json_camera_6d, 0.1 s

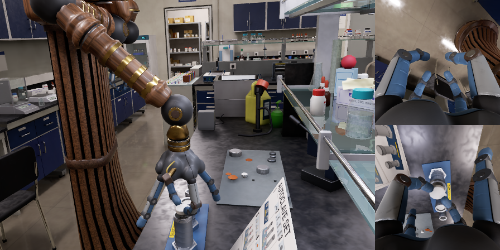R -14 234 869, 4 96 28, -51 -22 83, 33, tips 0 -26 163, 124 0 174, 0 27 163, -116 0 177. L -469 -260 2161, 4 96 28, 92 7 -38, 60, tips 0 40 179, 39 0 178, 0 -39 178, -39 0 178. Base. Camera 606, -4 -96 -27
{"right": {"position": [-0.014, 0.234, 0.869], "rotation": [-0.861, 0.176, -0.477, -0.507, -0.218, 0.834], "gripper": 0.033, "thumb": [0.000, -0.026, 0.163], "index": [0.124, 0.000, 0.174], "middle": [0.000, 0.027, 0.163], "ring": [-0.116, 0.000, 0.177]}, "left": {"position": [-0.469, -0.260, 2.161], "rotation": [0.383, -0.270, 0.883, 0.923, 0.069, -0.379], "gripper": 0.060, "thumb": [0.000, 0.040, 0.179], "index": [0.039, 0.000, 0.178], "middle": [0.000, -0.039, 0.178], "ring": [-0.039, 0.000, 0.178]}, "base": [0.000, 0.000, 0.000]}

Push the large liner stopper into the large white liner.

{"right": {"position": [-0.014, 0.239, 0.870], "rotation": [-0.861, 0.176, -0.477, -0.507, -0.217, 0.834], "gripper": 0.018, "thumb": [0.000, -0.012, 0.154], "index": [0.129, 0.000, 0.170], "middle": [0.001, 0.006, 0.149], "ring": [-0.116, 0.000, 0.177]}, "left": {"position": [-0.469, -0.260, 2.161], "rotation": [0.383, -0.270, 0.883, 0.923, 0.070, -0.379], "gripper": 0.059, "thumb": [0.000, 0.040, 0.178], "index": [0.040, 0.000, 0.179], "middle": [0.000, -0.040, 0.179], "ring": [-0.040, 0.000, 0.179]}, "base": [0.000, 0.000, 0.000]}
